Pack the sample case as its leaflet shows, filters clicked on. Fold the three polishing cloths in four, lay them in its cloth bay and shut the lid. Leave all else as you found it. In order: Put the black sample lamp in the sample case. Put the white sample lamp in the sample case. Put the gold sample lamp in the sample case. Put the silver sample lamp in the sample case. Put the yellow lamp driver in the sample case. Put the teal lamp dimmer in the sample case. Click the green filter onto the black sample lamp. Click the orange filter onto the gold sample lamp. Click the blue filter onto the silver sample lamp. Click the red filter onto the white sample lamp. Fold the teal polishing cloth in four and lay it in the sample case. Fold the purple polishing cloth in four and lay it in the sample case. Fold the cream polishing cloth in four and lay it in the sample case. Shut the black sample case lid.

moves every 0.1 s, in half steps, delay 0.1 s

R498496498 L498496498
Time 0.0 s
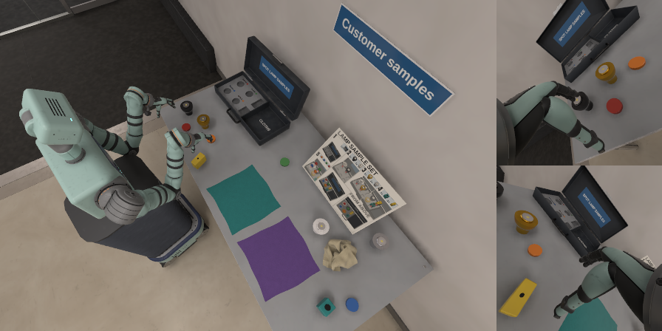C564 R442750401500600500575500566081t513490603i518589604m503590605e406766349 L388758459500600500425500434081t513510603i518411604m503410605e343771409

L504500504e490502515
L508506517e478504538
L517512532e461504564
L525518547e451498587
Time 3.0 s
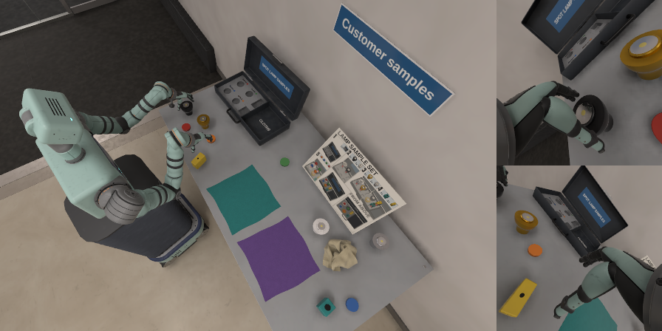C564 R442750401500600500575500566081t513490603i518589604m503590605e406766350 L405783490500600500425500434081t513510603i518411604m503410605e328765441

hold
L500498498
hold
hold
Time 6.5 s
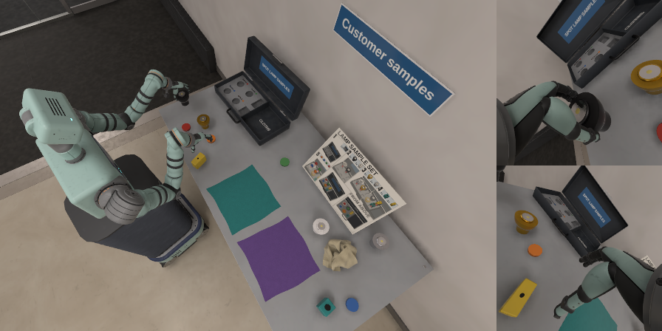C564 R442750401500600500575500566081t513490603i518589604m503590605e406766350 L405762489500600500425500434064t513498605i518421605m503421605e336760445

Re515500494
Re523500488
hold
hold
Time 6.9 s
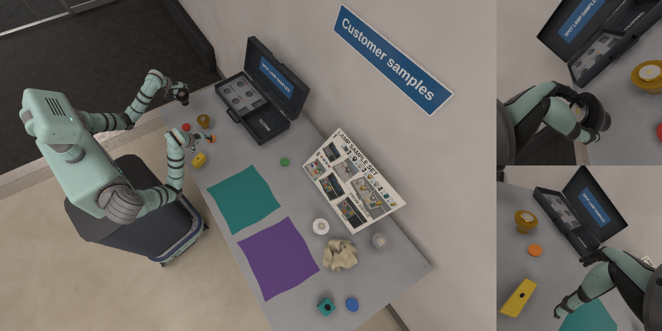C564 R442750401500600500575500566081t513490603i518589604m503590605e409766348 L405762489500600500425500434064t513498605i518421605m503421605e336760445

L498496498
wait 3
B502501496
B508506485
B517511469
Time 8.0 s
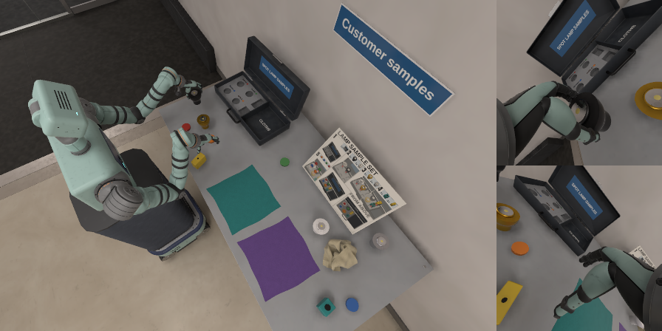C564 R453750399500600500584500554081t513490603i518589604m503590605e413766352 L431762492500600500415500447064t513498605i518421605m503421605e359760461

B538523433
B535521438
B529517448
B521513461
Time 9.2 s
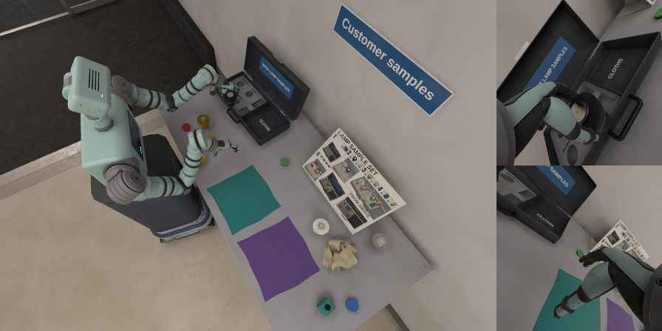C564 R471750392500600500595500530081t513490603i518589604m503590605e419766356 L473762487500600500405500470064t513498605i518421605m503421605e391760474

hold
hold
hold
L507496509
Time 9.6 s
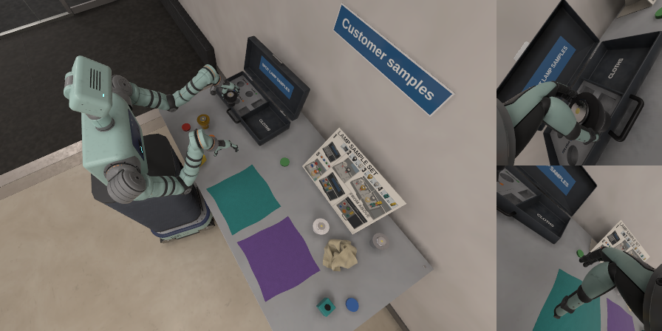C564 R471750392500600500595500530081t513490603i518589604m503590605e419766357 L473762487500600500405500470064t513498605i518421605m503421605e391760474

L516496522
L526498535
L533496546
L539496552t502478499m501508500
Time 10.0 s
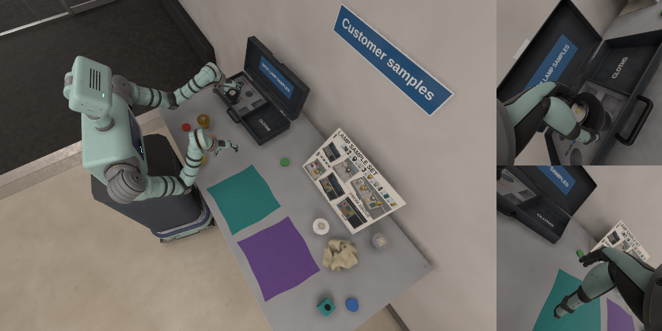C564 R471750392500600500595500530081t513490603i518589604m503590605e419766357 L478762493500600500404500470064t513498605i518421605m503421605e395755478

L542496555
L542498555
L542500555
L542500557
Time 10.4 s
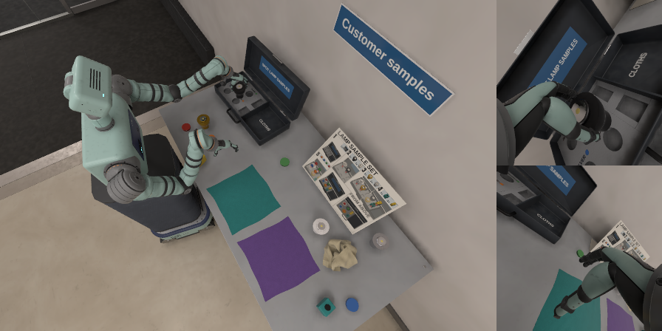C564 R471750392500600500595500530081t513490603i518589604m503590605e419766357 L487762505500600500404500470064t513498605i518421605m504421605e401746484

L542504555
L541516549
L534528542
L519538526
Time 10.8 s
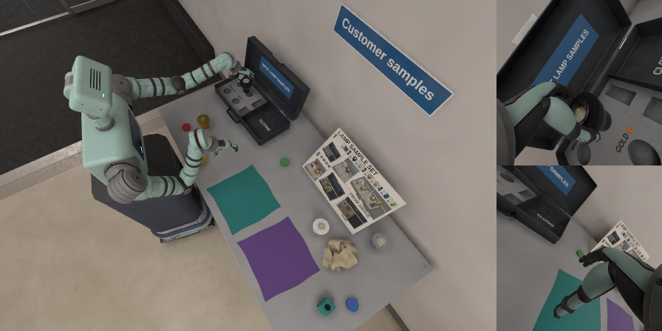C564 R471750392500600500595500530081t513490603i518589604m503590605e419766357 L497766517500600500404499470064t513498605i518421605m504421605e408734486

L505542509
L498534500
L498520496
L498508496
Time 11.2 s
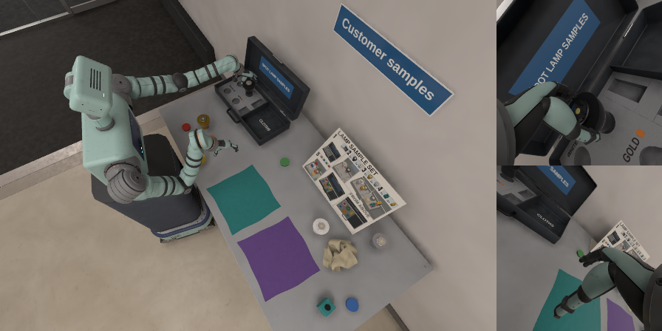C564 R471750392500600500595500530081t513490603i518589604m503590605e419766357 L499775520500600500404500470064t513498605i518421605m504421605e409734485

hold
hold
L496496498
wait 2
L496494498
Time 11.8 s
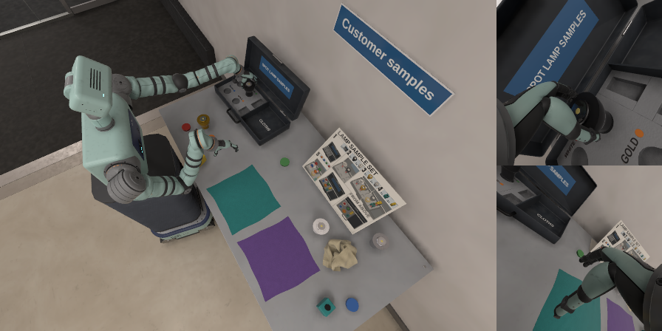C564 R471750392500600500595500530081t513490603i518589604m503590605e419766357 L499776520500600500404500470064t513498605i518421605m504421605e409734485

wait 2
L496496496
L496498496
L498500496
L498504496
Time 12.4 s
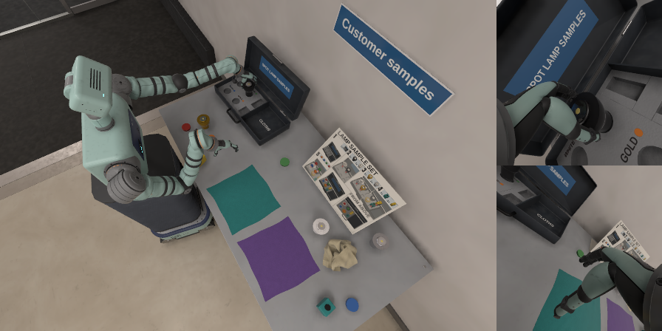C564 R471750392500600500595500530081t513490603i518589604m503590605e419766357 L499776520500600500404500470064t513498605i518421605m504421605e409734485

L498506496500498500500
L498506498
L498506498
L496506498
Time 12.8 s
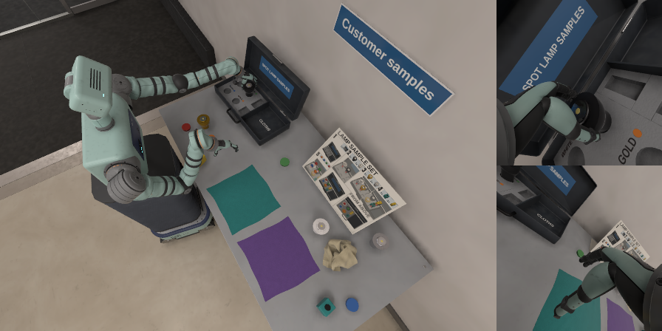C564 R471750392500600500595500530081t513490603i518589604m503590605e419766357 L499779520500600500405500469064t513498605i518421605m504421605e409734485

L496506498
L496506496
L496506496
L496508498
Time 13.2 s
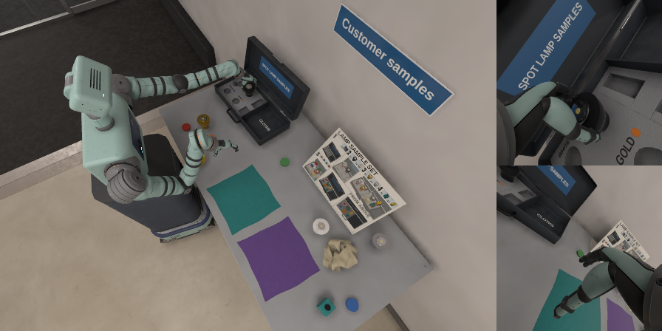C564 R471750392500600500595500530081t513490603i518589604m503590605e419766357 L499781520500600500405500470064t513498605i518421605m504421605e409735484

L498508498
L496506496
L496506496
L496506496
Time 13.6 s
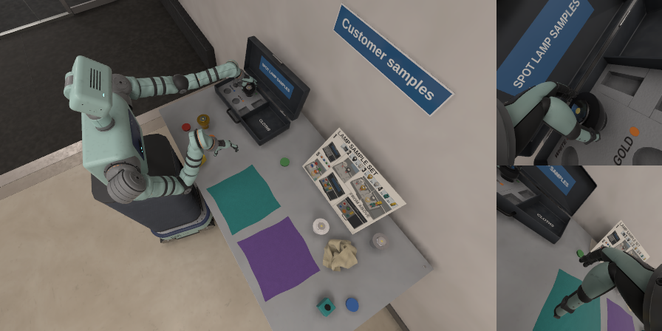C564 R471750392500600500595500530081t513490603i518589604m503590605e419766357 L499783520500600500405500469064t513498605i518421605m504421605e409734484

L496504496500500502500t500478498
L498496498500500500500
L498496498500500500500
hold
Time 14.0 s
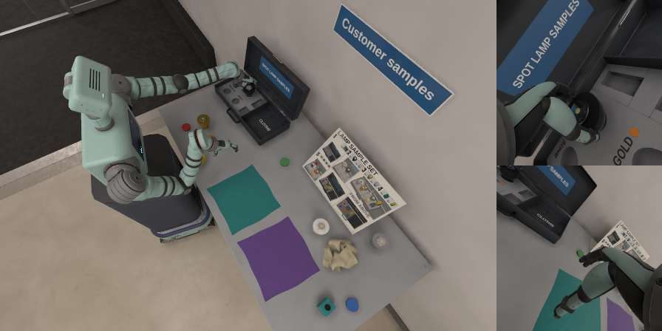C564 R471750392500600500595500530081t513490603i518589604m503590605e419766357 L499783520501600500405501469064t513498604i518421605m504421605e410734484

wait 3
Lt501479499
Lt500490501i499508501m500504500
L496496496500500502500t500501500i500499500m500499500
hold
L496498498t500501500i500498500m500498500
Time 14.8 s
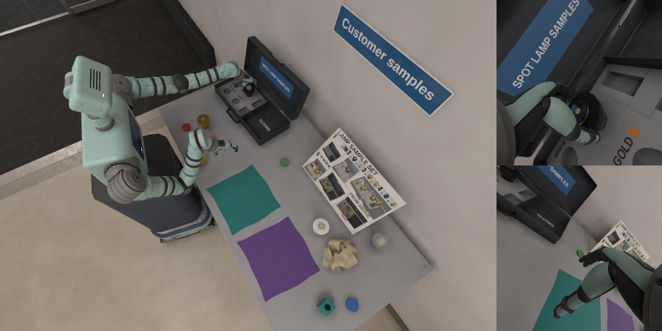C564 R471750392500600500595500530081t513490603i518589604m503590605e419766357 L499783519500600500405500469067t513500604i518420605m503420605e410734484

L496496498t500501500i500498500m500498500
Lt500503500i500497500m500497500
Lt500509499i500492499m500492500
Lt500507500i500494499m500494500
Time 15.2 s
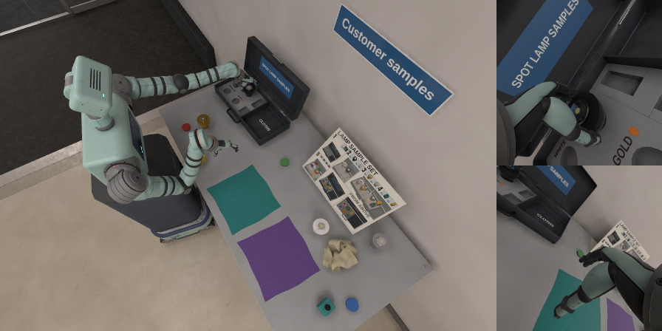C564 R471750392500600500595500530081t513490603i518589604m503590605e419766357 L499783520499600500405499469076t513504604i518415605m503416605e410734484

Li500498500m500498500
Li500502501
hold
Lt500499501
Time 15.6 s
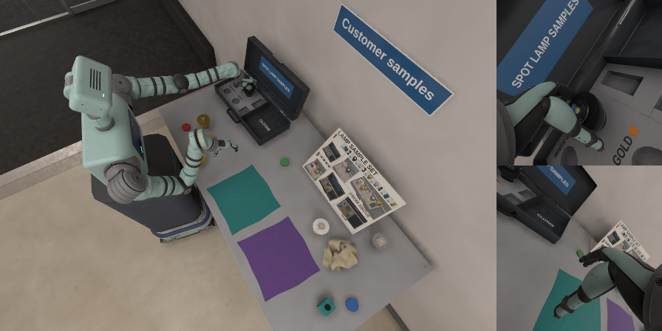C564 R471750392500600500595500530081t513490603i518589604m503590605e419766357 L499783520499600500405499469081t513509604i518413605m503414605e410734484

hold
hold
L496482498
L496464496t500501500m500499500
L492444495500502498500
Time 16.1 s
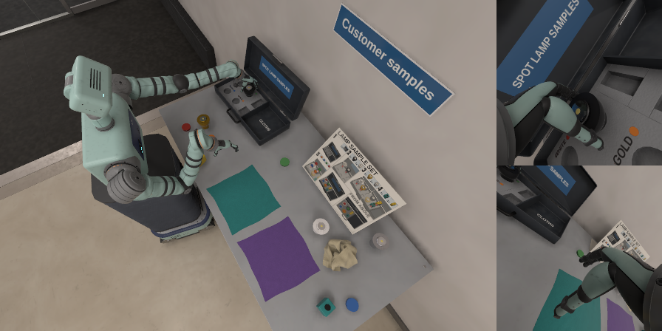C564 R471750392500600500595500530081t513490603i518589604m503590605e419766357 L499781520499600500405499470081t513507604i518414605m503414605e409734484

L485428492t500502499i500498499m500498499
L468430483m500498500
L449440470t500502500i500497499m500498500
L438450459
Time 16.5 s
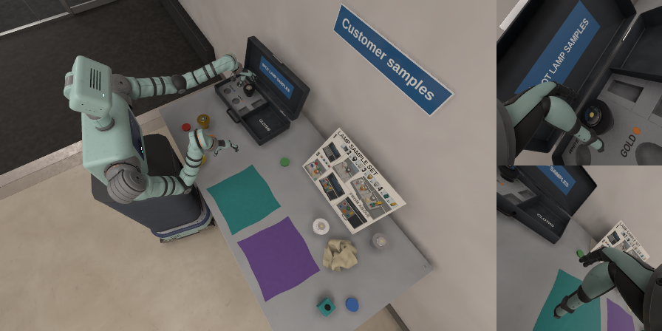C564 R471750392500600500595500530081t513490603i518589604m503590605e419766357 L494768517501600500405501470081t513510603i518415605m503412605e403741486

L435460449m500499500
L436468443
L438474439
L442478436
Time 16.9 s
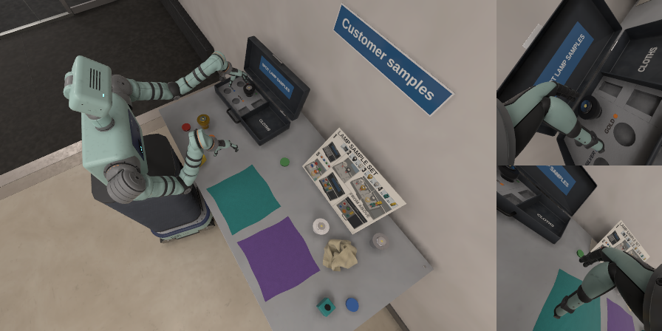C564 R471750392500600500595500530081t513490603i518589604m503590605e419766357 L481760506501600501405501470081t512511603i518411604m503410605e394752484

L443480434
L443484430
L447488428
L455490435
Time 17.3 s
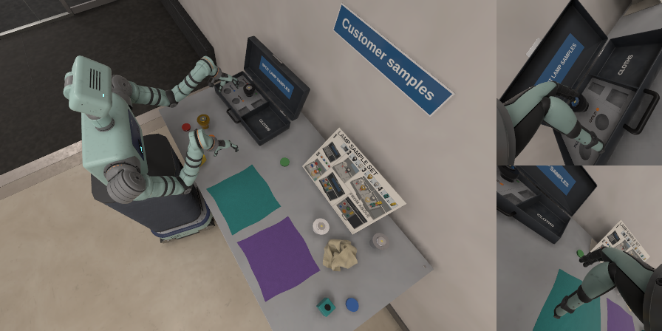C564 R471750392500600500595500530081t513490603i518589604m503590605e419766357 L468756492501600501405501470081t512511603i518411604m503410605e389760477

L464494444
L474496457
L483498472
L492498485
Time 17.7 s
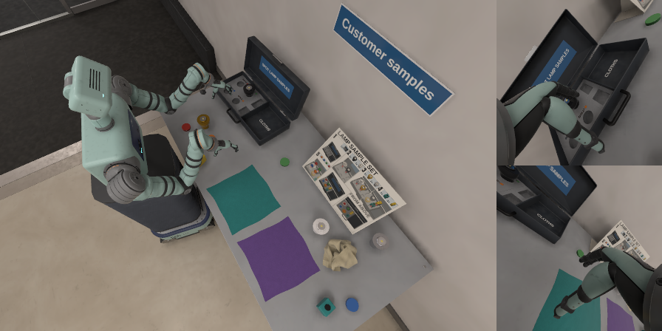C564 R471750392500600500595500530081t513490603i518589604m503590605e419766357 L461755482501600501405501470081t512511603i518411604m503410605e388764471

hold
hold
hold
hold
hold
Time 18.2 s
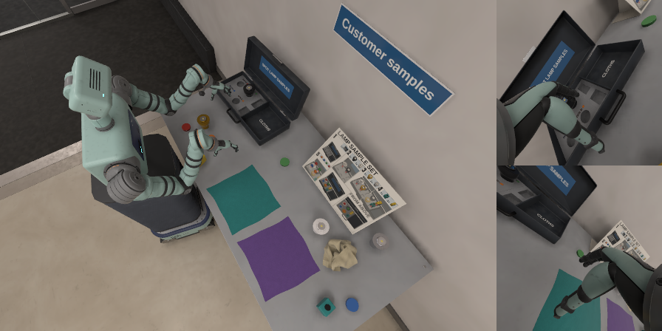C564 R471750392500600500595500530081t513490603i518589604m503590605e419766357 L461755481500600500405500470081t512511603i518411604m503410605e388764471

hold
L500498498
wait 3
B500499500
B500495501
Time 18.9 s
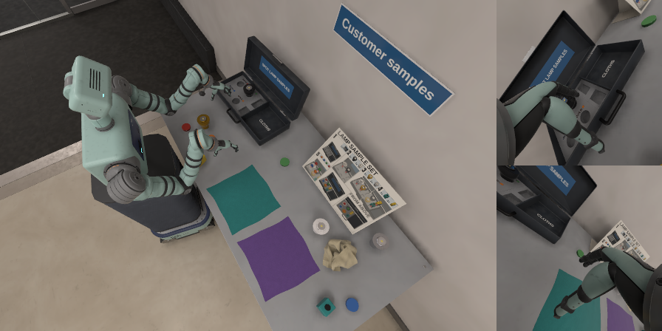C564 R471750392500600500595500530081t513490603i518589604m503590605e419766356 L461756481500600500405500470081t512511603i518411604m503410605e388764470

B500488503
B501482504
B501476505
B501470507
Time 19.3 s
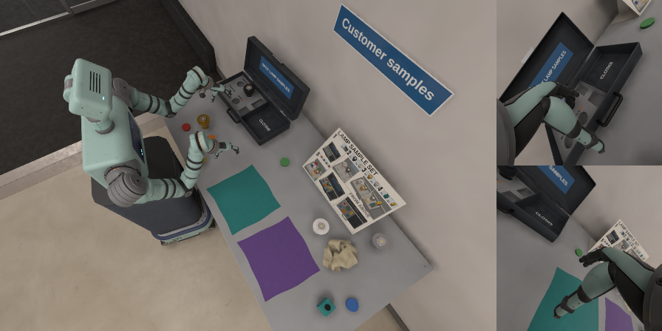C564 R473750386500600500595500531081t513490603i518589604m503590605e422767350 L462756475500600500405500469081t512511603i518411604m503410605e390764464

B501465508
B502460509
B502455511
B502450512
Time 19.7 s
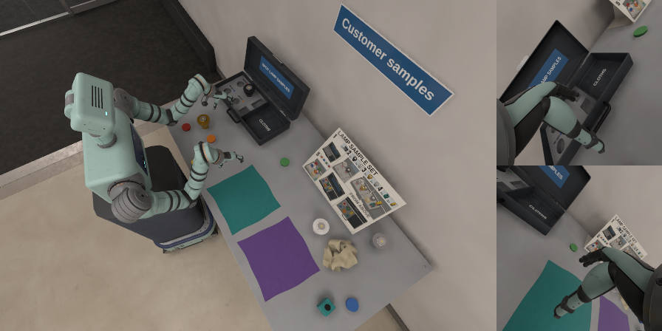C564 R479750373500600500594500534081t513490603i518589604m503590605e429766336 L466756462500600500406500466081t512511603i518411604m503410605e393764448

B502446512
B502442513
B503439514
B503435515
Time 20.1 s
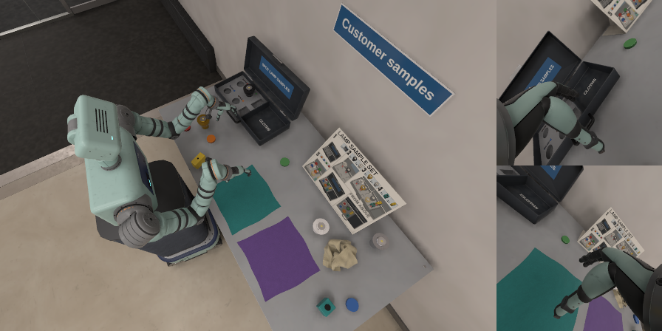C564 R489750354500600500593500538081t513490603i518589604m503590605e440766315 L471756442500600500407500463081t512511603i518411604m503410605e399764426

B503433516
B503431516
B503429516
B503428516
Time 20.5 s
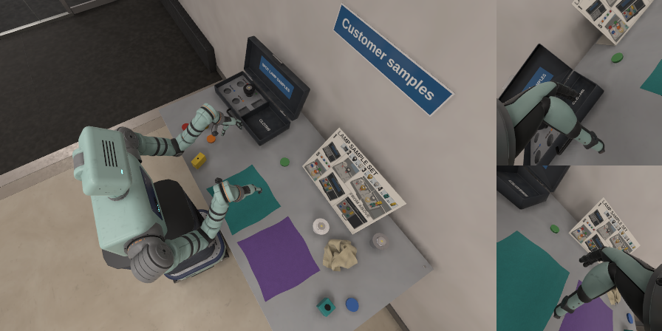C564 R501750332500600500591500542081t513490603i518589604m503590605e454766290 L479756419500600500409500458081t512511603i518411604m503410605e408764399

B503427517
B503427517
B503428516
B504429516
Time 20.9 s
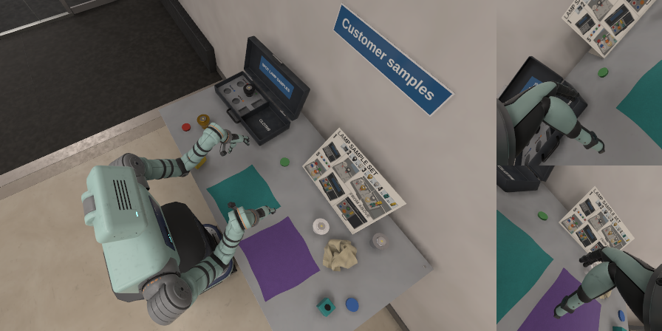C564 R515750309500600500588500547081t513490603i518589604m503590605e470766265 L489756395500600500411500454081t512511603i518411604m503410605e419764372

B504431516
B503433516
B502435515
B502438514
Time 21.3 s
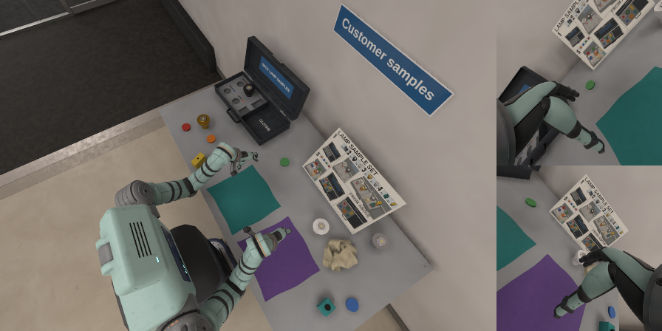C564 R529750289500600500586500551081t513490603i518589604m503590605e486766243 L499756373500600500414500449081t512511603i518411604m503410605e430764347

B503441513
B503445513
B502449512
B502454511
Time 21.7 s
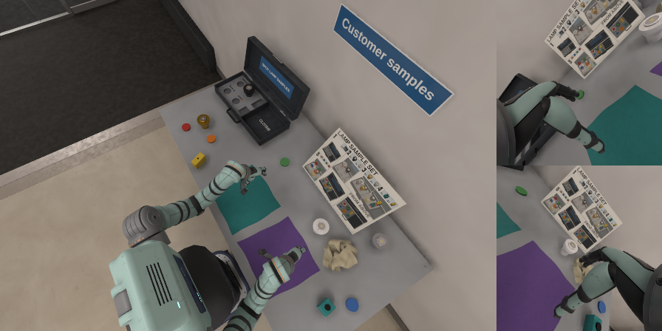C564 R542750272500600500584500555081t513490603i518589604m503590605e501766225 L508756355500600500416500446081t512511603i518411604m503410605e440764326

B502459509
B501464508
B501470507
B501476506
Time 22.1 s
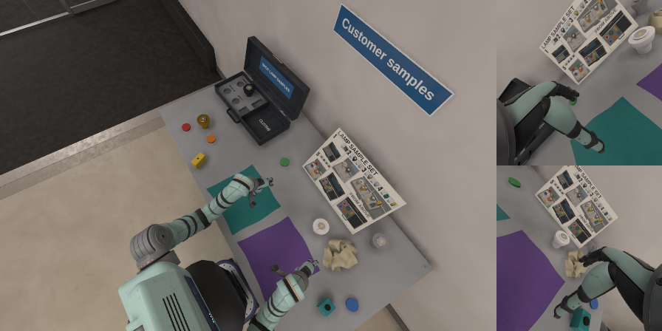C564 R550750261500600500582500557081t513490603i518589604m503590605e510766213 L514755344500600500417500444081t512511603i518411604m503410605e447764313

B500481504
B500487503
B500493502
hold
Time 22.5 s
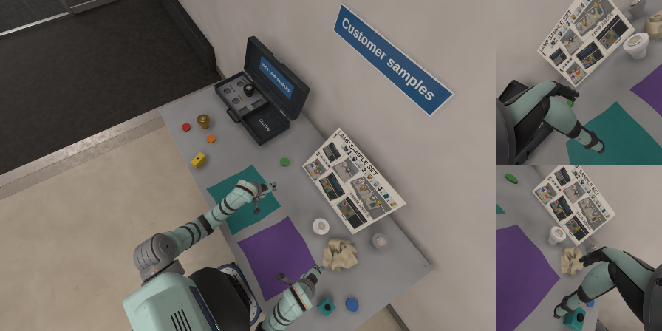C564 R553750258500600500582500558081t513490603i518589604m503590605e514766209 L517755339500600500418500443081t512511603i518411604m503410605e450764308

hold
hold
hold
hold
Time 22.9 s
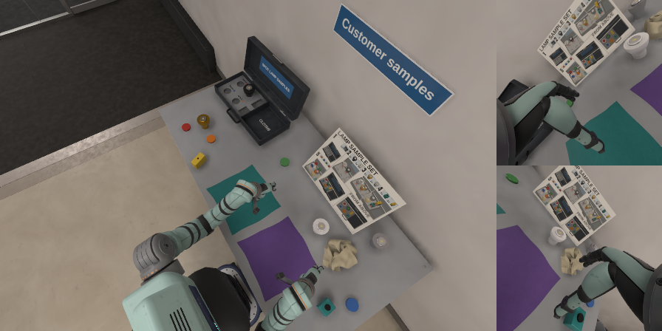C564 R553750258500600500582500558081t513490603i518589604m503590605e514766209 L516756340500600500418500443081t512511603i518411604m503410605e450764308

hold
R507498493 L511496489
R515498488e524500482 L524496482500502500500
R528498479e539500472 L543498472500504500500
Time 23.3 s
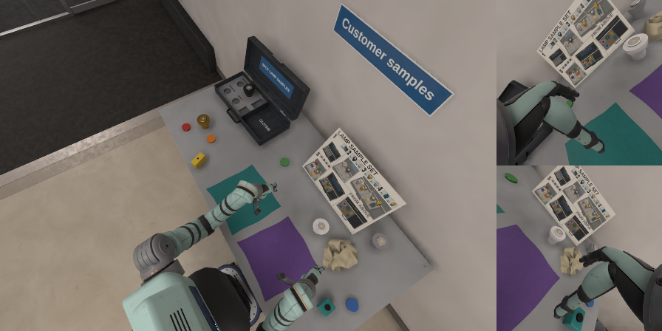C564 R554750257500600500582500558081t513490603i518589604m503590605e516766207 L519756339500600500418500443081t512511603i518411604m503410605e451763308

R537500472e544498464 L558500464500506500500e525484509
R544502468 L567500459500508500500e524476519
R546500469e553494451 L569500459500508498500e531476511
R543500470e561488440 L571502459500506498500e538478500
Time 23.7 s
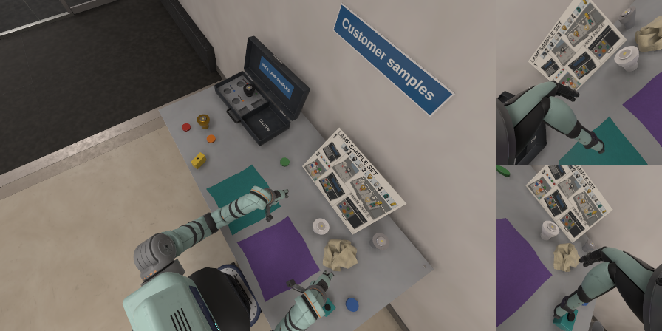C564 R564751251500600500582500558081t513490603i518589604m503590605e526766199 L533756331500600500415500448081t512511603i518411604m503410605e458759310

R544500468e561484434 L571504459500508498500e540476498
R544500468e555482433 L572504461500508498500e535466512
R544500468 L572506463500508500500e537462516
R543500470500498500500 L570508465498508500500e540464502
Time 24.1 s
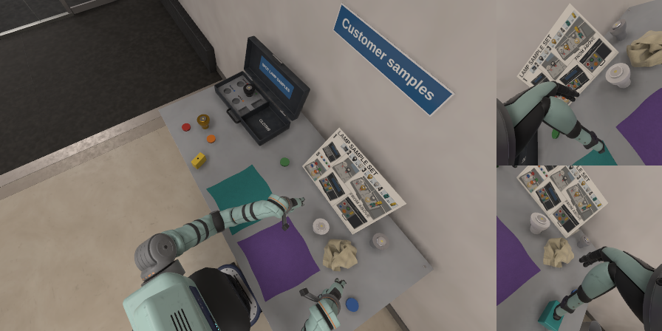C564 R574751245500600500582500558081t513490603i518589604m503590605e537762186 L550758322499600501412499453081t512511603i518411604m503410605e466752311

R543500470 L572510465498508498500e540462502
R541500470 L572510467500508496500e540454506
R541500470 L571514471500508498500e542450504
R543500470 L569522471e544446503
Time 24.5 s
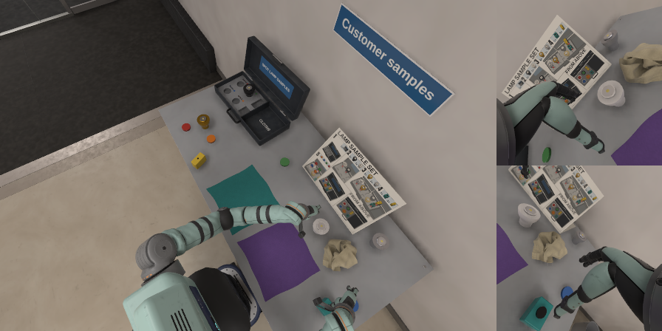C564 R584752238499600500581500558081t513490603i518589604m503590605e540760180 L566762315499600501409499458081t512511603i518411604m503410605e476743311

R543500470 L565530475e543448496
R537500474 L556534484e538460482
R531498477 L543532489
R520498484 L529524491
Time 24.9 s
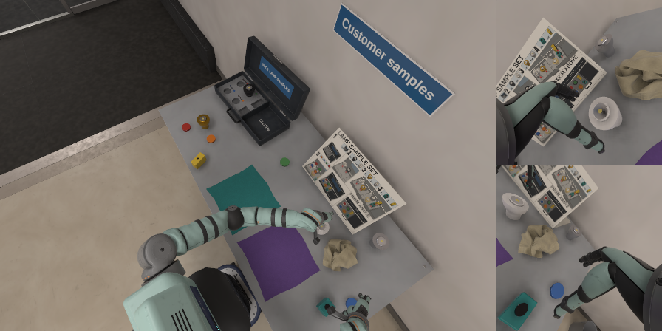C564 R593753233499600500581500558081t513490603i518589604m503590605e543759175 L579769311499600500409499458081t512511603i518411604m503410605e484734308

R511496491 L517514494
R504496496 L506504497
hold
hold
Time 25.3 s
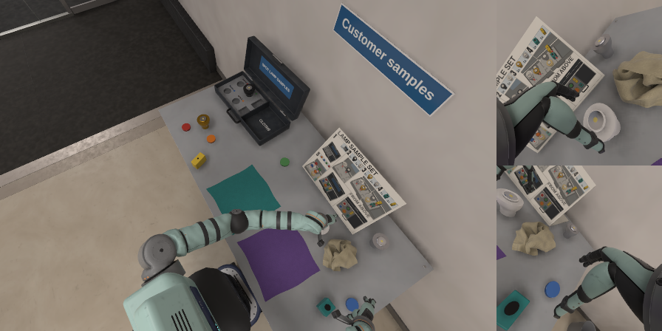C564 R595753231500600500581500558081t513490603i518589604m503590605e543758174 L582772310500600500409500458081t512511603i518411604m503410605e486732305

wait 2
R496496502
R494494501 L496498502
R494492501
L494496501
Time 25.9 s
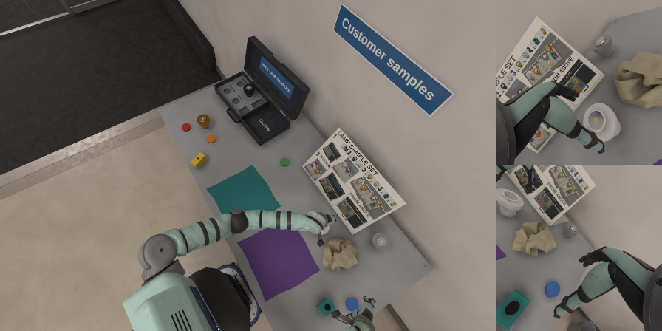C564 R595753231500600500581500558081t513490603i518589604m503590605e543758175 L582772311500600500409500458081t512511603i518411604m503410605e486732305

hold
hold
L496506500
L496516500
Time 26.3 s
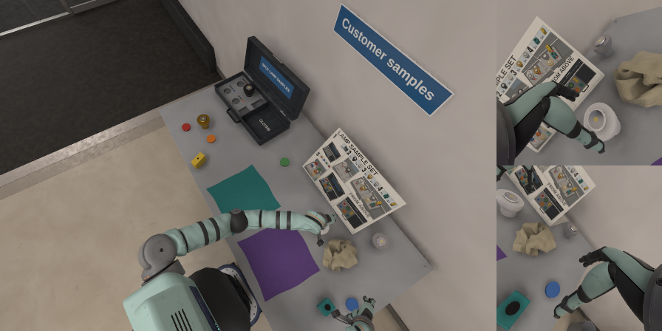C564 R595753231500600500581500558081t513490603i518589604m503590605e543758175 L581772311500600500409500458081t512511603i518411604m503410605e486733306

L496528500500502498500
L494538499
L494540499
L496534500
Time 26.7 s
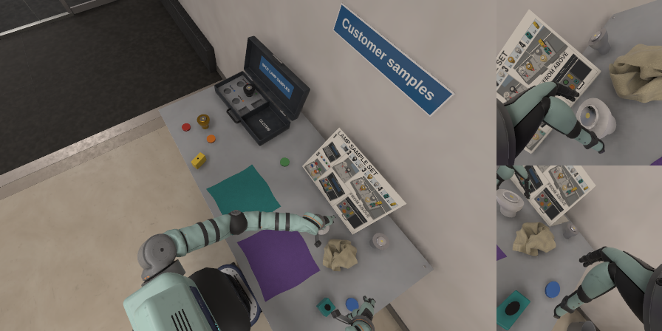C564 R595753232500600500581500558081t513490603i518589604m503590605e543758175 L581781311500600500409500459081t512511603i518411604m503410605e485736304

L496524502
L496514502
hold
hold
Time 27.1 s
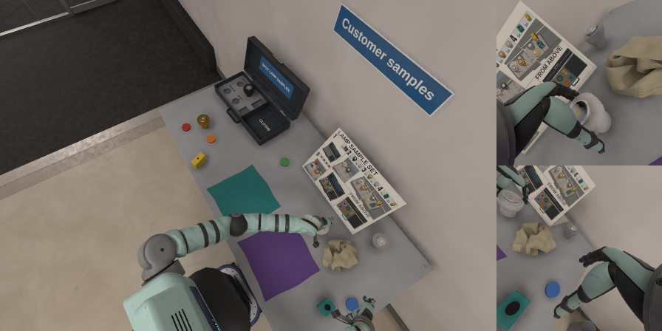C564 R595753231500600500581500558081t513490603i518589604m503590605e543758175 L581785311500600500409500459081t512511603i518411604m503410605e485736303

hold
Lt500491501i500505501m500505500
hold
Lt500492501i500505501m500505500
Lt500494500i500505500m500505500
Lt500494500i500505500m500505500
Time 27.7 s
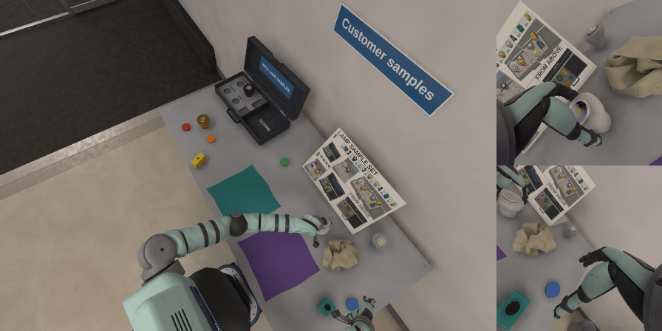C564 R595753232500600500581500558081t513490603i518589604m503590605e543758175 L581785311500600500409500459073t513502604i518416605m503415605e485736303

Lt500499500i500502500m500505500
Lt500501500i500498500m500505500
Lm500505500
Lt500498500i500501500m501500500
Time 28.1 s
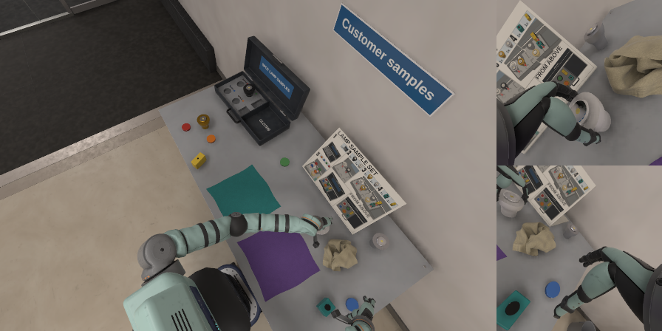C564 R595753232500600500581500558081t513490603i518589604m503590605e543758175 L581785311500600500409500459069t513501604i518417605m503421605e485736303

Lt500489501i500507501m500501500
Lt500480500i499512501m500504500
Lt501476499i499515501m500508500
Lt501478499
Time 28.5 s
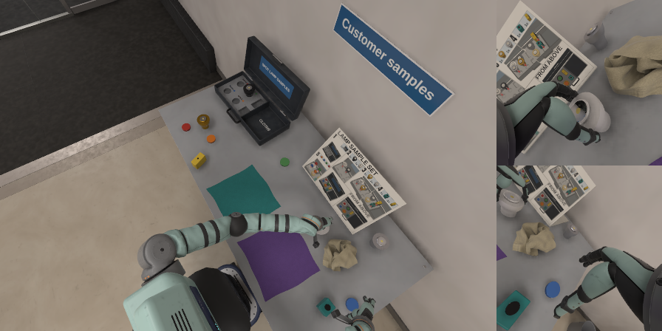C564 R595753232500600500581500558081t513490603i518589604m503590605e543758175 L581785311500600500409500459065t512498604i518419605m503421605e485736303

Lt501478499i500515501m500509500
hold
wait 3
L496482500
L496464500
